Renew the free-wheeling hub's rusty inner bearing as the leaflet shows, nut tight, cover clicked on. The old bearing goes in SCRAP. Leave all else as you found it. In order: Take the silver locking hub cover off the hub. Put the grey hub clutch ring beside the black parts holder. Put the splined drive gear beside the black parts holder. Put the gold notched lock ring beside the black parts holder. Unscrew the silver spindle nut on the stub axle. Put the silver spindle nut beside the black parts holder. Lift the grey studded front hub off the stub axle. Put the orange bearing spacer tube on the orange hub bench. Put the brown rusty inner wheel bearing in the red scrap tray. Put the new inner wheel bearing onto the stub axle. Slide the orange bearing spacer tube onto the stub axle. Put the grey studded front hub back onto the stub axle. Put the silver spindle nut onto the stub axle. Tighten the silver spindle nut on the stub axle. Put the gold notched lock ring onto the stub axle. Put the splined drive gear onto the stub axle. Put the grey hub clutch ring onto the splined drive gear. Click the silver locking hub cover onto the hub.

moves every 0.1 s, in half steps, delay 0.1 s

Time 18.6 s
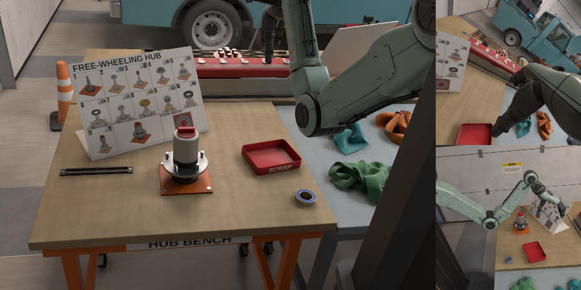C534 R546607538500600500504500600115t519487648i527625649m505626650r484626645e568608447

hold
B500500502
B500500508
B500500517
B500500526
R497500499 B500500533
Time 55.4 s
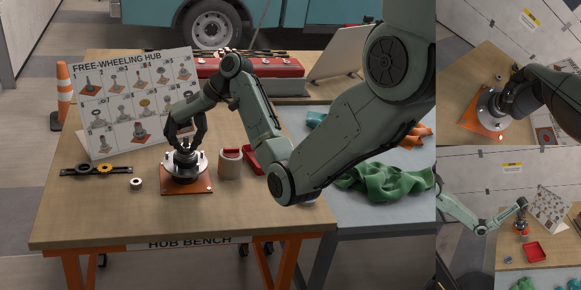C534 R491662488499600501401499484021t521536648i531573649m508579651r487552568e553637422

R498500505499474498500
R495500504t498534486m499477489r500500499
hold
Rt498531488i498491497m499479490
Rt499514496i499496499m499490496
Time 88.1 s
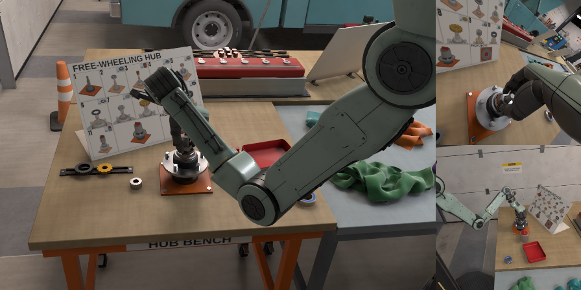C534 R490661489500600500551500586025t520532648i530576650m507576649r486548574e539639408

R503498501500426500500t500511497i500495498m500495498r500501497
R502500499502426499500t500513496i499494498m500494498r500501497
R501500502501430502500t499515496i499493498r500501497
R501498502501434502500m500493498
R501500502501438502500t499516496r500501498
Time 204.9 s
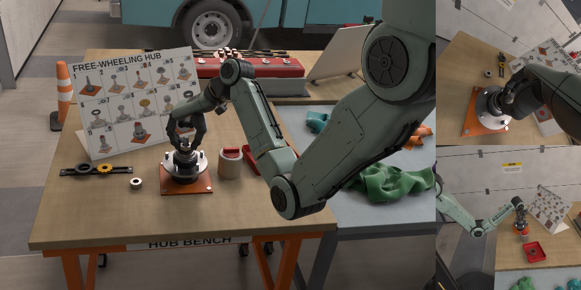C534 R491662489500600500409500541022t518536648i531578650m508576649r487549575e555642411

R497498499500568500500r500500497
R496500500502564499500r500501497
R496498500502562499500
R496498500502562499500r500501497
R496500500502562499500
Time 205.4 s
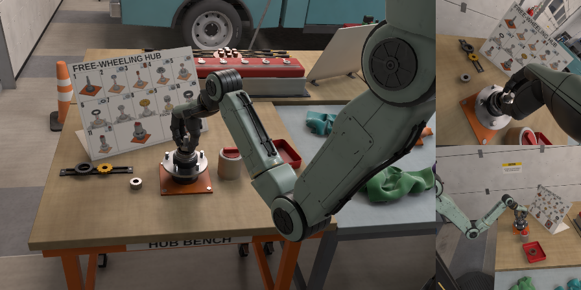C534 R491662489500600499446501584022t518535648i531577650m508576649r487550571e554644404

R496498500502562499500
R496498501502564499500t505515496r500501498
R497500503500568500500
R497498503500572500500
R497498503500576500500
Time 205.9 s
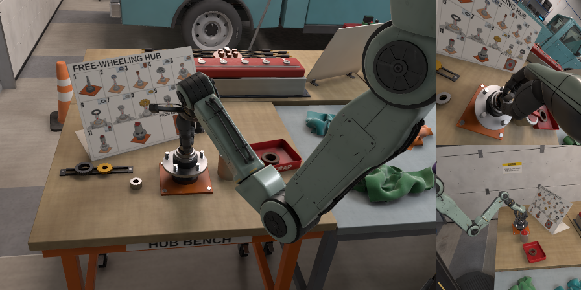C534 R491662488499600500512501599022t518535648i531577650m508575649r487551567e545642404

R497498503501578497500t504513497r500501500
R497498503501556497500t502506499i499497500m500499500
R497498503499524498500t500501500i500501500m500501500r500499500
R498498505500508500500t501500500r500499500
Rt501500500i500501500m500501500
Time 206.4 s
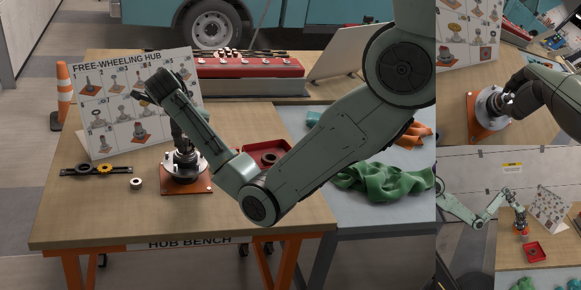C534 R491661489500600500556500583024t517533648i531578650m508576649r487551567e537638409

R499500503500474500500t501500500i500502500m500501500
R498500501500438500500t502499500i500503500m500503500
R500500500500422500500t502495500i500506500m500508500r500499503
R500500500500422500500t502494500m500509500r500499506
R500500500500428500500t501496500i500504500m500506500r500497508
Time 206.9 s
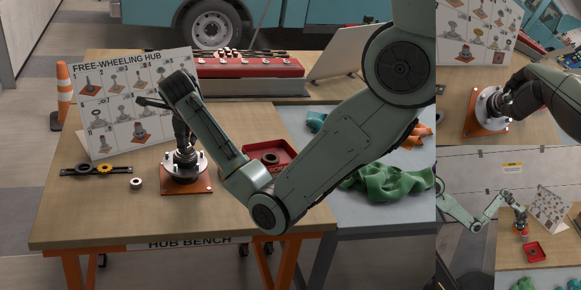C534 R491661489500600500514500599034t519529649i531582650m508582649r487550569e547642404

R499500498501432502500m500502500r500499507
R499500498501434502500m500499500r500499506
R500500500501438502500
R501500502501438502500r500500503
R501500502498438501500
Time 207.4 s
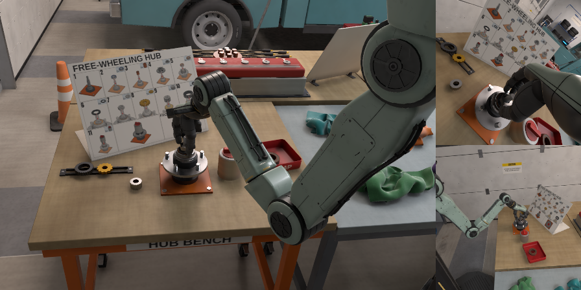C534 R490661489501600501452500588039t520527649i531585650m508585650r487548578e554644404

R503500501498438501500
R501500502498436501500
R500500500498432501500
R500500500498428501500
R500500500498422501500
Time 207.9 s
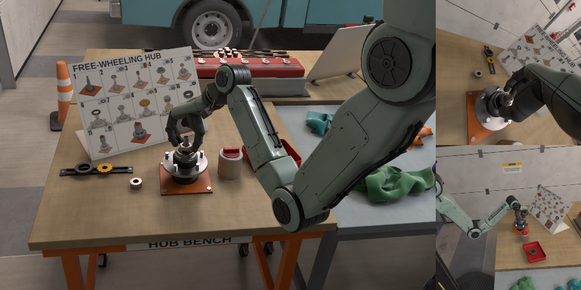C534 R490661489501600500409500542039t520527649i531585650m508585650r487548580e555641413

R500500500498418501500
R501500502498414501500
R501500502498412501500t500501500
R500498500497438499500t500504500i500496500m500496500
R500498500t500505500i500495500
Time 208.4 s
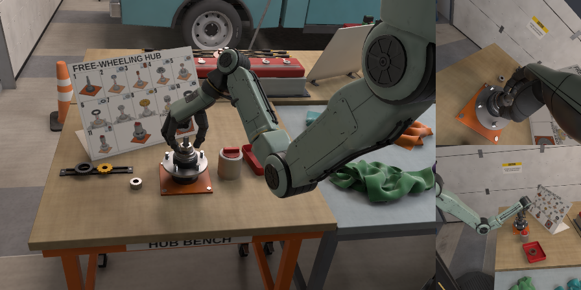C534 R491662489499600501406500465039t520527649i531585650m508585650r487548580e550632430

Rt500505500m500495500
R501500497500502500500t500504500i500495500m500495500
Rt500504500i500495500
R500500500t500504500i499500500m500495500
Rt500501500i499499500m500499500
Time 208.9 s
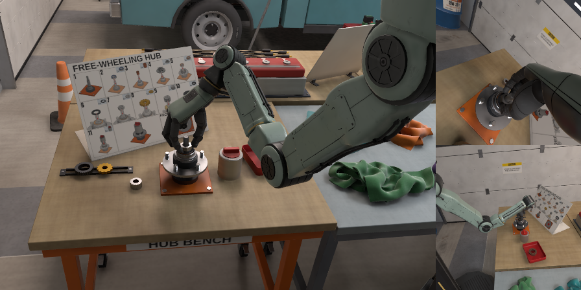C534 R490662489500600500408500461027t520533649i531579650m508579650r487548580e549631431

R501500502500528500500t500507498i499496499m500497499r500500498
R501500502500566500500t500511497i499492498m500495498r500500496
R502500499500582500500t501512497
R501500497500584500500t502512497i499492498m499494498r500500496
R499500498500582500500t504513497i499492498m499494498r500500497
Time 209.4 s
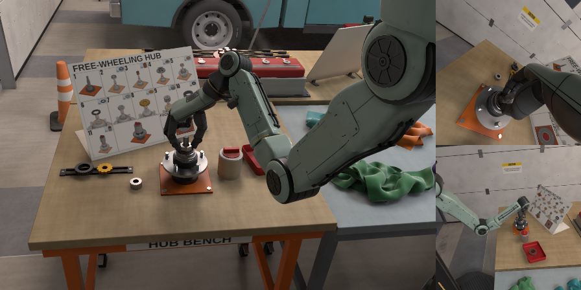C534 R491662489500600500400500509024t518535648i531578650m508577650r487548576e554639418

R499500498502578499500t504514496m500494497r500500497
R499500498502572499500t505516496i499490498m500494498r500501497
R497498497503566501500r500501497
R495498498502564499500
R496500500502562499500i498490497r500501497
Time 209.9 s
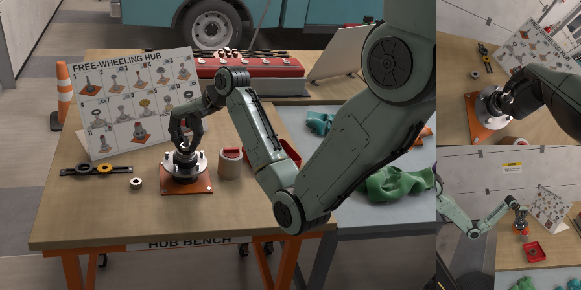C534 R491662489500600500430500572022t518535648i531577650m508575649r487549571e555644405

R497500499502560499500
R497500499500562500500
R496500500500562500500r500501498
R496498500501562497500
R496500500499566498500
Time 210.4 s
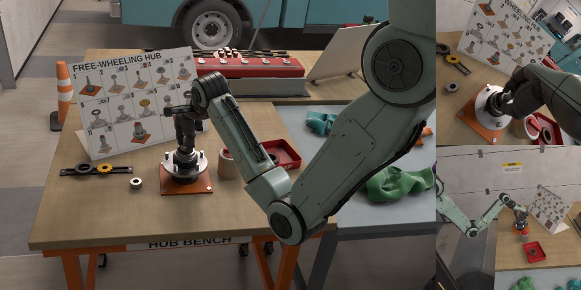C534 R491662489499600500482500598022t518535648i531577650m508575649r487551568e550644403

R496500501500570500500
R496500501499576498500t506517495r500501500
R497498503499580498500t506516496
R497498503501562497500t503508498i499496499m500498499
R497498503501530497500t500501500i500501500m500501500r500499500
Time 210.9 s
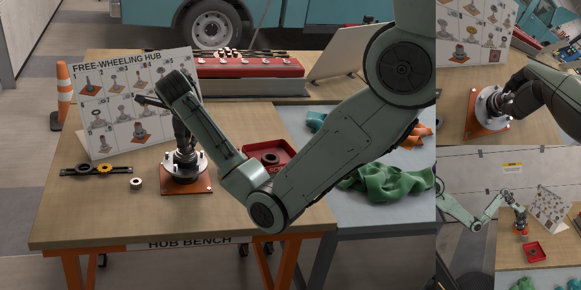C534 R491662489499600500550500587022t518535648i531577650m508574649r487552567e538638408

R497498503500510500500t500499500
R499498503500504500500i500501500m500501500
R499500503499480498500t501500500i500501500m500501500
R496500501497442499500t501500500i500502500m500502500
R500500500500424500500t501496500i500506500m500506500r500500501
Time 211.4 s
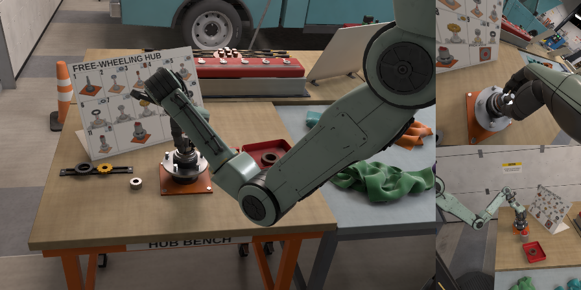C534 R491662489500600500552500586026t517532649i531578650m507576649r487551567e538638408

R502500499501424502500t502494500i500507500m501509500r500498506
R499500498500426500500t502494499i500505500r500497508
R497500499500430500500t502498500m500504501r500497508
R500502500501434502500r500500506
R500502500501438502500m500499500r500501504
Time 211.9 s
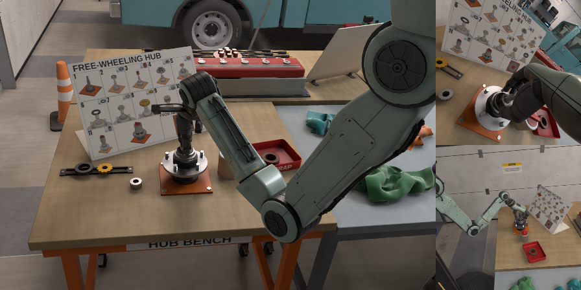C534 R490661489501600500483500599041t519526648i531585650m508586650r487548575e550643403

R502500499499438503500t500501500r500501503
R502500499499438503500
R501500502500438500500
R501500502500436500500
R500502500498432501500
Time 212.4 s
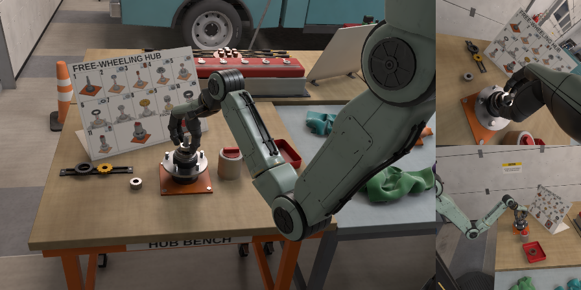C534 R490661489501600501430500571039t520527649i531585650m508585650r487549579e555644406

R500500500498428501500
R500500500498424501500
R501500502498420501500
R501500502497414499500
R500500500497410499500
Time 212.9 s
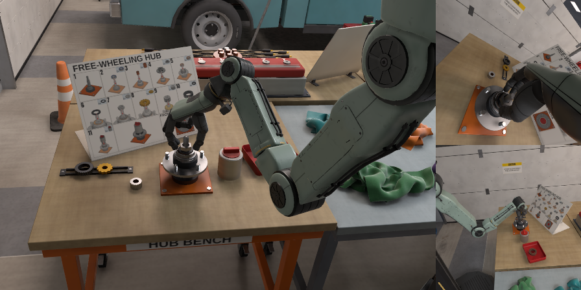C534 R490662489500600501400500499039t520527649i531585650m508585650r487549579e552636424

R500500500497432499500t500503500i500496500m500497500
Rt500505500i500495500m500495500
Ri500494500
Rt500504500i500494500m500495500
Rt500504500i500494500m500495500
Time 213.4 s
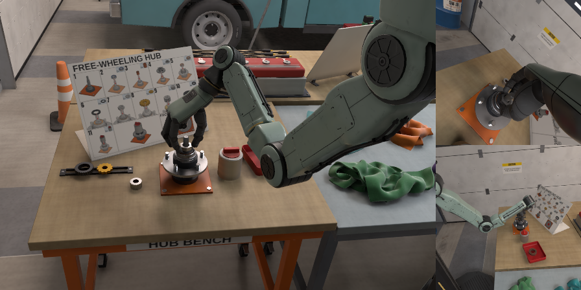C534 R490662489500600500408500461030t520531649i531580650m508581650r487549579e549631431

Rt500504500i500499500m500495500
Rt500499500m500499500
R503500501500504500500t500506499i499495499m500498499r500500499
R503502501500534500500t501512497i499491498m500495498r500500496
R500502500500570500500t501516496i498489497m499493497
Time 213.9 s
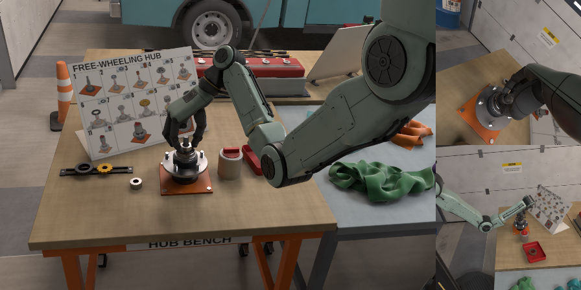C534 R490662489500600500406500466026t520533649i531578651m508578650r487549579e551633428

R500500500500584500500m499493497r500500496
R500500500500586500500t501516495i498490497m499492497r500500497
R501500502502582499500t502516496r500500497
R501500502502574499500r500501497
R501500502503570501500t501516496r500501497
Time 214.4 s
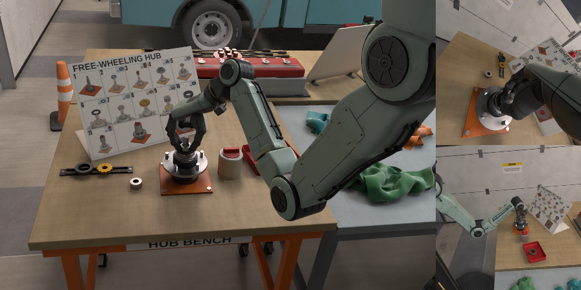C534 R490662489500600499409501542023t520534648i531576650m508577649r487549573e555642411

R500500500503566501500
R500500500502562499500m500493498r500501497
R501500502500562500500
R501500502500562500500
R501500502501560497500r500501498
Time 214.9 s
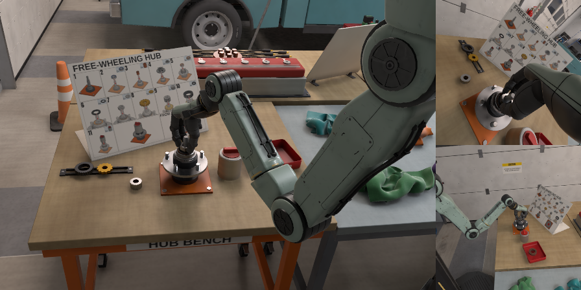C534 R490662489499600500452500588023t520534649i531576650m508576649r487550569e554644403

R501500502499560498500
R501500502500564500500
R501500502500568500500
R501500502499570498500
R500500500499574498500
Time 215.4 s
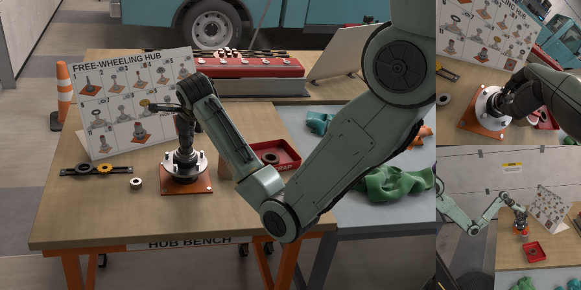C534 R490662489499600500512500599023t519534649i531576650m508576649r487551567e545642405

R500500500499578498500t501515496i499493498m500494498
R501500502499556498500t501506499i499497499m500498499
R500500500500524500500t501500500i500501500m500500499
R500500500500506500500t501499500m500501500
Ri500501500
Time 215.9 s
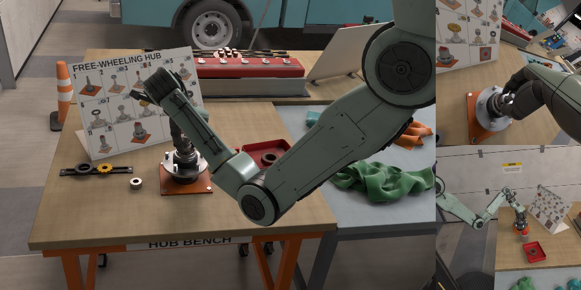C534 R490662489500600501557500582026t519532649i531576650m508577649r487551567e537638409

R500500500497472499500t500499500i500501500m500501500
R500500500498436501500t500498500i500503500m500502500
R502500499500422500500t500494500i500507500m500507500r500499502
R503500497500424500500t500494500i500508500m500508501r500499506
R502500499501428502500r500498509
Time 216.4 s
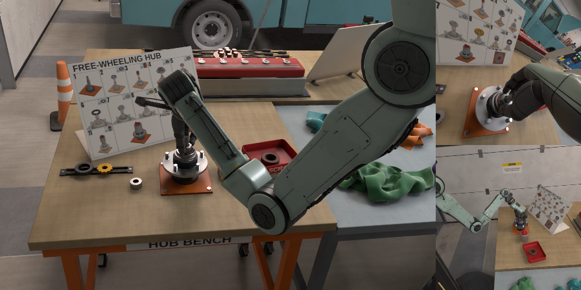C534 R490662489501600500515500599035t519528649i531581650m508582649r487551568e546642404

R500502500501430502500t500500499i500502500m500502500r500498508
R500500500501434502500t500502500r500499506
R500498500501436502500r500499504
R500500500501438502500
R503500501501438502500
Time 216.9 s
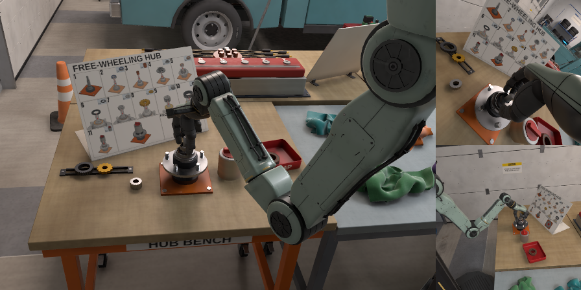C534 R490662489501600500452500588039t520527649i531585650m508586650r487548579e554644404

R503500501499436503500
R500500500498436501500
R500500500498432501500
R501500502498426501500
R501500502498422501500
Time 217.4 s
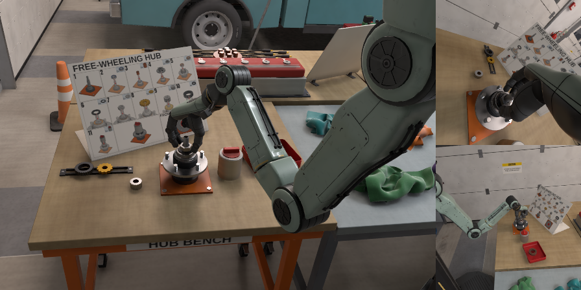C534 R491662489501600500409501542039t520527649i531585650m508586650r487548579e555641413

R500500500498418501500
R500500500498414501500
R498498501498412501500t500501500i499499500
R499498503498438501500t500505500i499495500m500496500
R500498500i500494500m500495500
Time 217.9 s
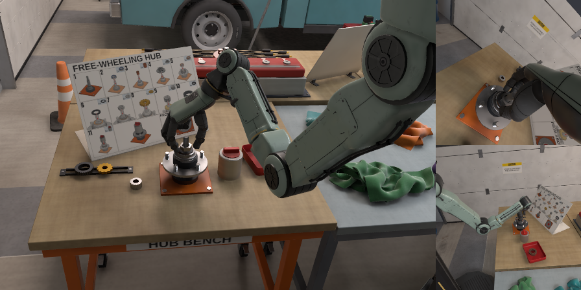C534 R490662489500600501406500465038t520528649i531585650m508586650r487548579e550632431

Rt500505500i500494500
Rt500505500i500494500m500495500
Rt500500499i500494500m500495500
Rt500501500i500499500m500499500
Rt501508498i500497499m500498499r500501499
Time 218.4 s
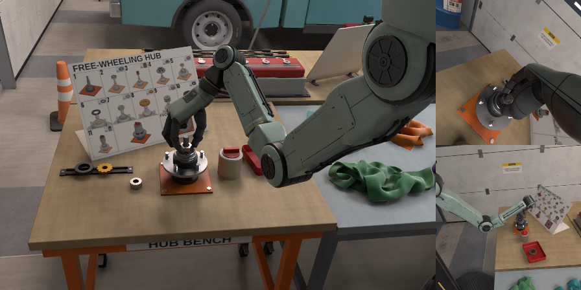C534 R490662489500600500408500461028t519531649i531577651m508580650r487548579e549631431

R503500501500502500500t502516497i499495498m500496498r500500497
R501500502500528500500t502519495i499492497m500493497r500500496
R500500500500564500500
R499500498502582499500i498490497m500492497r500500497
R497500499502586499500r500500497
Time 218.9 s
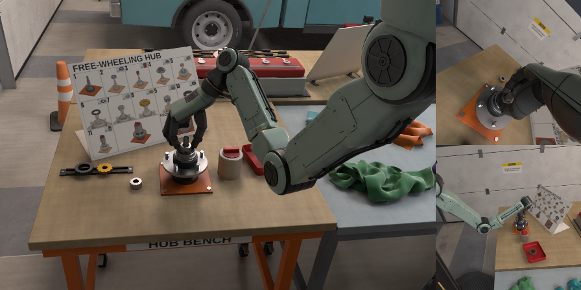C534 R491662489500600499401500484025t519535648i531577650m508580650r487548576e552635426

R498500501502582499500r500500497
R498500501502576499500t504517496r500501497
R498500501502572499500i499491498r500501497
R498500501502568499500
R498500501502564499500r500501497
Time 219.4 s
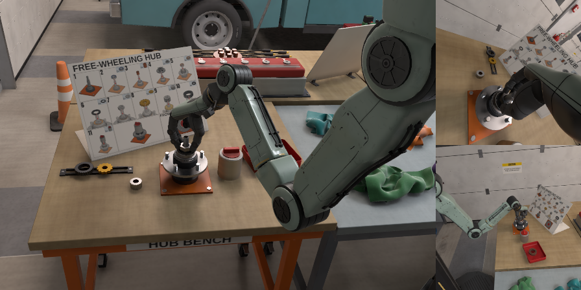C534 R491662489500600499422500562025t518534649i531576650m508579649r487549571e555643407

R498500501502562499500
R498500501502562499500
R498500501500562500500t504518495r500502499
R498500501499562498500
R499500503499562498500
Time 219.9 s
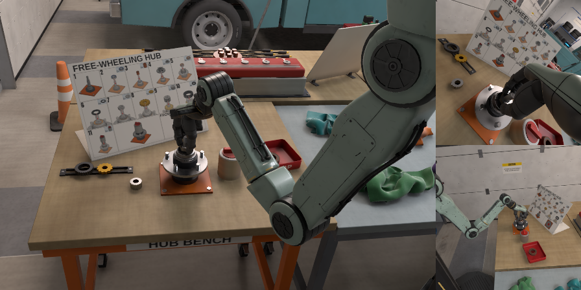C534 R491662489499600500471500596025t519533649i531576650m509579649r487551568e552644402

R499500503499566498500
R498500501499570498500
R499500503499576498500
R499500503499580498500t504517496i498493498m499493498
R499500503499562498500t502509498i499497499m500497499
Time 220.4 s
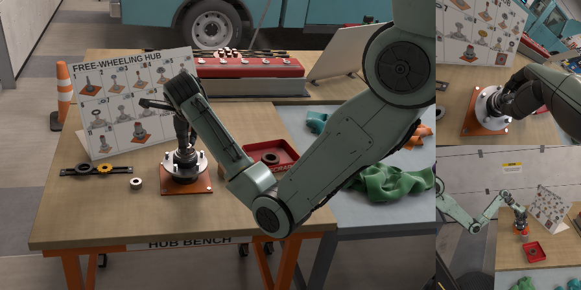C534 R491662489499600500538500593025t519533649i531575650m508578649r487552568e540639407

R499500503499530498500t500501500i500501500m500501500
R501500502499510498500t500499500
R501500502497504499500i500501500m500501500
R500500500497480499500t501500500i500501500m500502500
R498500501500442500500t501500500i500502500m500503500
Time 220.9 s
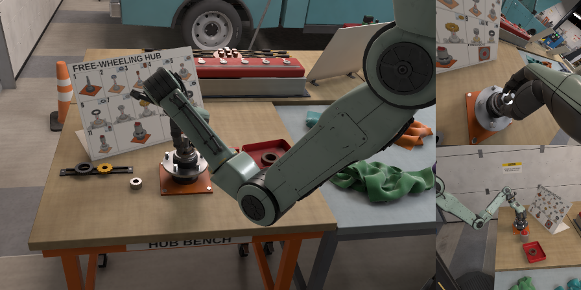C534 R490662489500600500556500583029t518530649i531577650m508579649r487552568e538638408

R500500500500424500500t501496500i500506500m500506500r500499501
R502500499500422500500t501494499i500508500m500506500r500498506
R502500499501426502500t501496499m500503500
R499500498501430502500t500499500r500499506
R497500499501434502500r500499506
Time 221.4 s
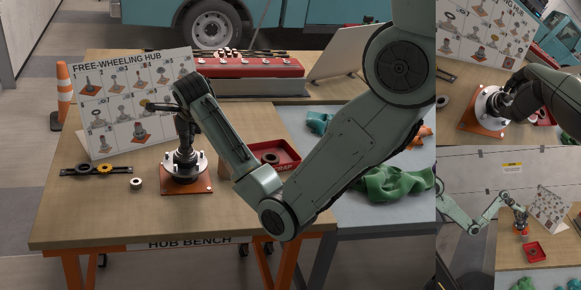C534 R491662489500600500497500600040t519526648i531584650m508586649r487550572e549643403

R500500500501436502500r500499506
R502500499500438500500t500501500r500499504
R500500500500438500500
R499500503498436501500
R501500502498436501500
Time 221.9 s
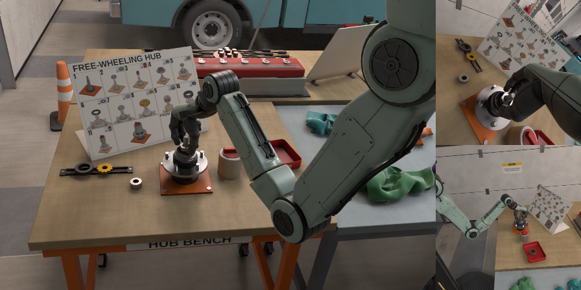C534 R490662489501600501439500579040t519527649i531585650m508586649r487548579e555644404

R503500501498432501500
R501500502499428503500
R500500500498424501500
R500500500498418501500
R501500502498414501500
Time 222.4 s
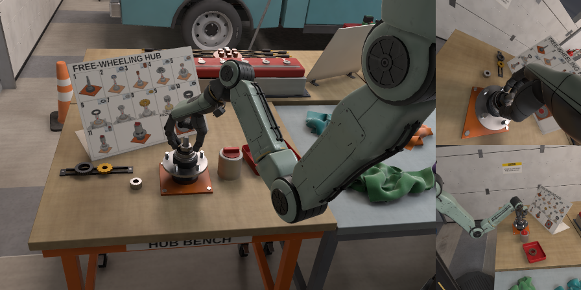C534 R490662489501600501401500516039t519527649i531585650m508585649r487548579e554638420

R501500502498412501500
R500498500498432501500t500504500i499496500m500497501
R500498500497470499500t500505500i499494500m500496501
Rt500505500m500495500
R499498498500500500500t500505500i500494500m500494500
